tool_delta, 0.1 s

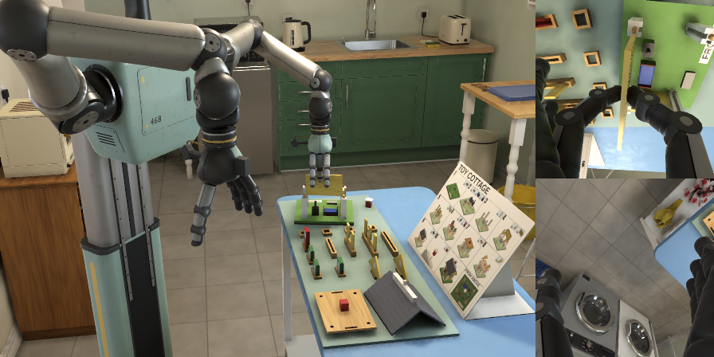R -92 480 948, 0 100 0, 57 0 82, 126, tips 0 -75 145, 23 74 147, 0 74 147, -23 74 147. L 153 746 1775, 0 99 -12, 10 12 99, 0, tips 0 10 144, 23 -78 145, 0 -7 146, -23 -78 145. Base. Camera 1722, -1 39 92, 100 3 0

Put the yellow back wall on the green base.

R500500500500500500500 L501500505500500500500t500489495i500500500m500519490r500500500 B500500500
